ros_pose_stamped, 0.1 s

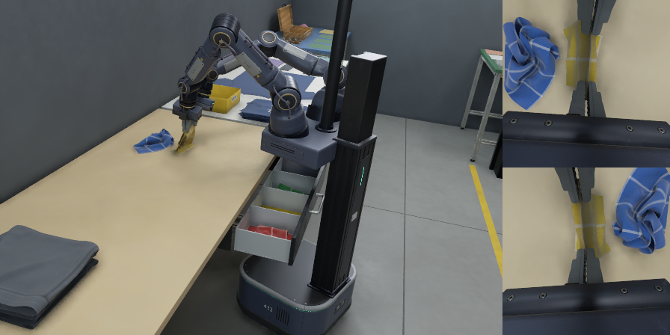R 476 251 908, 5 30 -95, 92 35 16, 2. L 446 332 907, 23 -19 -95, -93 -34 -16, 3. Base. Camera -880 1708 1633, 52 -74 -42, -79 -61 8
right_pose: {position: {x: 0.4764, y: 0.2514, z: 0.9077}, orientation: {x: -0.555, y: -0.818, z: -0.141, w: 0.062}}
right_gripper: {position: 0.0020}
left_pose: {position: {x: 0.4456, y: 0.3323, z: 0.9072}, orientation: {x: 0.806, y: -0.572, z: 0.152, w: 0.010}}
left_gripper: {position: 0.0033}
base: {forward: 0.0000, left: 0.0000, turn_left: 0.000}

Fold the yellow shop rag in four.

right_pose: {position: {x: 0.4597, y: 0.2454, z: 0.9047}, orientation: {x: -0.552, y: -0.818, z: -0.153, w: 0.053}}
right_gripper: {position: 0.0000}
left_pose: {position: {x: 0.4288, y: 0.3262, z: 0.9042}, orientation: {x: 0.803, y: -0.573, z: 0.164, w: -0.003}}
left_gripper: {position: 0.0000}
